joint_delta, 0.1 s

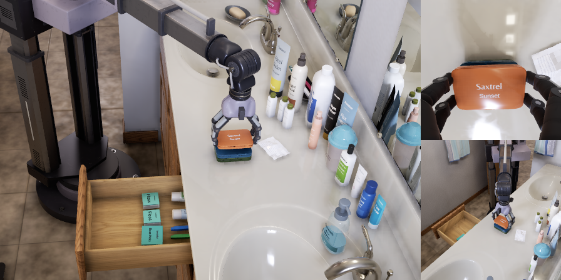R joints 10 170 170 0 -90 -55, 857 -149 874, 0 -1 -100, 71 71 0, 97, tips 18 -59 148, 18 54 147, -18 54 147, -18 -58 147. Torso joints 790. Camera 1509 -1216 1921, -43 63 -65, 79 60 5

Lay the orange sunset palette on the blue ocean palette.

R500500500500500500485t500509501i500480500m500480500r500524501 T483
